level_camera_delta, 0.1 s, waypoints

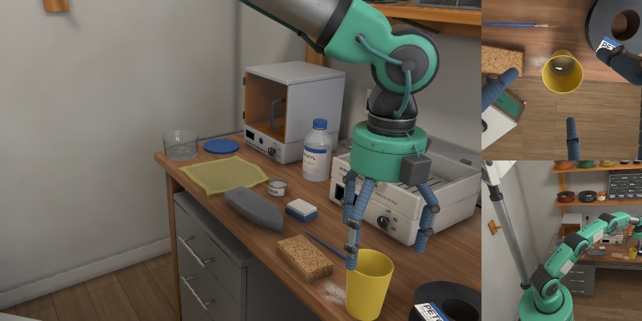R 213 393 547, 1 100 0, 98 -1 -19, 128. Camera 526, 0 41 91, 100 -1 0

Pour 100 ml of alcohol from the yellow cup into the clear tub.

R488460502500500501500
